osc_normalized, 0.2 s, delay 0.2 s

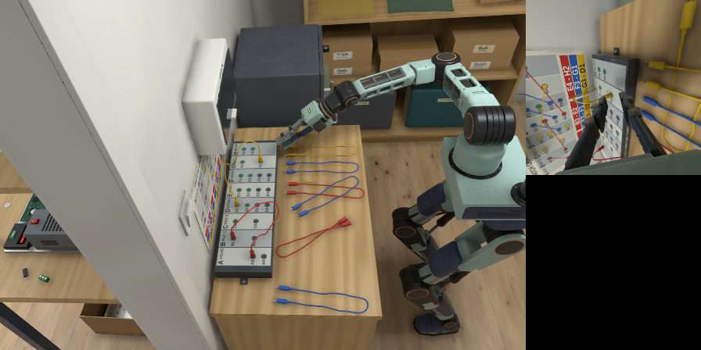R 617 -193 863, 78 17 -60, -55 -27 -79, 28. Base. Camera 506 942 2005, 12 -65 -75, -99 -7 -10

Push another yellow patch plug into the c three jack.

[-0.039, -0.022, -0.031, 0.277, 0.036, -0.247, 0.60, 0.000, 0.000, 0.000]
